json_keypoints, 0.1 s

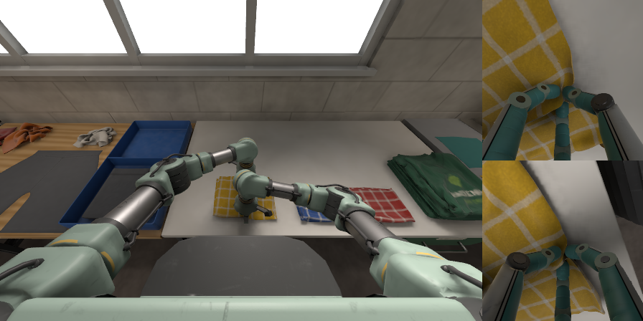R 381 -20 836, 0 0 -100, -49 87 1, 11, tips 0 -11 146, 11 6 147, -14 9 146. L 543 -22 837, 4 0 -100, 100 -2 4, 8, tips 0 9 148, 11 -6 147, -12 -8 147. Base. Head 0 49. Camera 104 -1 1502, 66 0 -75, 0 -100 0
{"right": {"points": [382.0, -20.3, 955.8, 388.9, -33.3, 835.7, 373.8, -6.4, 835.9], "thumb": [0.0, -10.9, 146.4], "index": [11.4, 6.1, 147.0], "middle": [-14.1, 8.6, 146.4]}, "left": {"points": [539.0, -21.8, 956.8, 557.2, -22.3, 837.4, 529.6, -21.7, 836.4], "thumb": [0.0, 8.6, 147.8], "index": [10.9, -6.0, 147.3], "middle": [-12.1, -7.5, 147.1]}, "base": [0.0, 0.0, 0.000], "head": [0.000, 0.849]}

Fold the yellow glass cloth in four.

{"right": {"points": [383.5, -19.9, 954.4, 387.5, -27.9, 834.3, 377.7, -10.5, 834.5], "thumb": [0.0, -5.9, 146.4], "index": [7.1, 3.8, 146.8], "middle": [-10.1, 5.7, 146.4]}, "left": {"points": [536.5, -21.4, 955.2, 550.6, -21.7, 835.6, 530.7, -21.3, 835.0], "thumb": [0.0, 4.6, 146.9], "index": [4.9, -3.0, 147.3], "middle": [-7.9, -4.9, 146.9]}, "base": [0.0, 0.1, 0.000]}
